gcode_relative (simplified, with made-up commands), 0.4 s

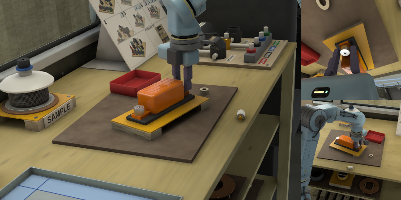R 500 -189 928, 1 0 -100, -90 44 -1, 27. Camera 96 807 1331, 42 -83 -38, -90 -43 -6

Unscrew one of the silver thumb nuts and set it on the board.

G91 G1 X1.3 Y-0.9 Z-0.1 A0.1 B0.0 C-0.2 S18.9
